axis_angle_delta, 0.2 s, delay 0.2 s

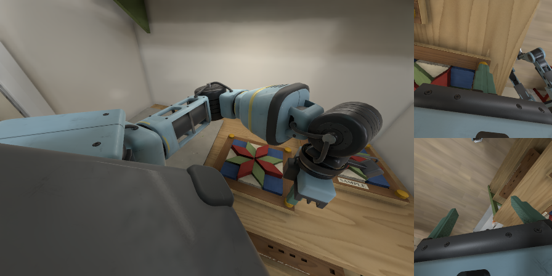R 410 -132 1062, 0 0 -100, 0 100 0, 110. L 440 167 870, 1 -1 -100, -71 -70 0, 0. Base. Head 68 39. Camera 179 79 1203, 29 72 -63, 93 -37 0

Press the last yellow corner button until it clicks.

right position: 0.1 0.0 0.0
left position: -0.8 1.1 6.5; rotation: 0.33 0.94 -0.04 0.3; gripper: 5.6
head: -0.2 0.0
